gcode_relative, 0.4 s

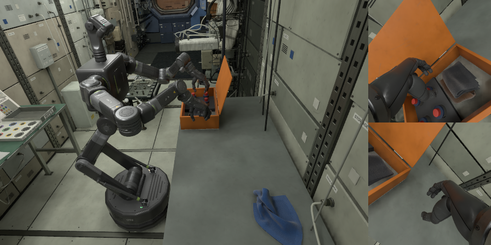R 530 -158 173, 0 0 -100, 98 20 0, 50, tips 15 14 124, 23 79 125, 6 79 125, -10 40 66, -21 39 59. L 533 153 192, 0 0 -100, -98 18 0, 49, tips 15 -15 124, 24 -79 125, 6 -79 125, -10 -40 66, -21 -39 60. Base. Camera 559 -1144 797, -10 83 -55, 99 7 -7

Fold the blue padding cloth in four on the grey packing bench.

T1 G91 G1 X0.0 Y-0.5 Z-0.1 A0.0 B0.0 C0.0 S50.1
T2 G91 G1 X0.0 Y-0.5 Z0.1 A0.0 B0.0 C0.0 S49.7
M100 (base) 15.3 -85.4 0.0
